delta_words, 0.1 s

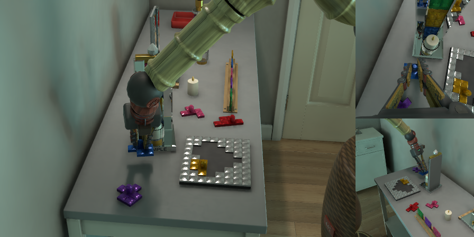R -102 787 1133, -10 86 51, 98 -1 21, 16. Base. Camera 871, 0 54 84, 100 0 0

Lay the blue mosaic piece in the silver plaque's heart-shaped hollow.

R right 3 up 8 near 11 ccw 10 close 15
